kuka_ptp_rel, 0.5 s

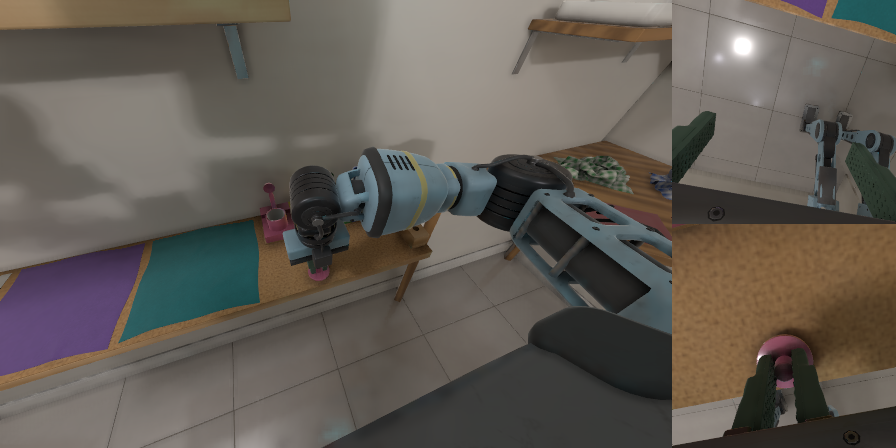R joints 115 28 -86 108 -104 91 -100, 495 -86 29, 11 0 -99, -2 -100 0, 15. L joints 29 113 30 128 122 -94 46, 354 352 240, 0 0 -100, 0 -100 0, 110. Torso joints 289. Base. Head -20 46. Camera 225 -28 441, 65 -24 -72, -35 -94 0

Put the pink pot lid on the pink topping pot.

R: PTP_REL {A1 2.23, A2 -0.12, A3 2.24, A4 -0.41, A5 3.30, A6 1.89, A7 -0.57}
R: GRIP(0.0)
